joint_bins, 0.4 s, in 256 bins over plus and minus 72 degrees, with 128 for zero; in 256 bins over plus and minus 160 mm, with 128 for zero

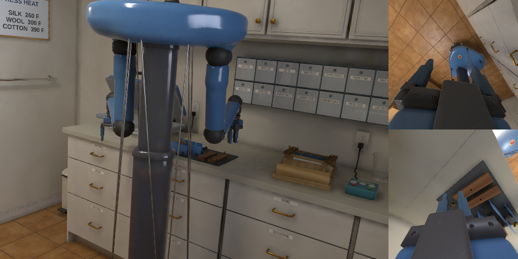R joints 14 1 119 -1 -114 132, 429 -309 130, 10 -4 -99, -54 84 -8, 24. L joints 30 -14 127 0 -113 -15, 300 343 92, 0 0 -100, 26 -97 0, 94. Torso joints 824. Base. Camera -1530 -348 591, 97 13 -21, 15 -99 9

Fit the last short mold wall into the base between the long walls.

103 136 119 129 129 137 65 128 128 128 128 128 128 255 128 128 128 128
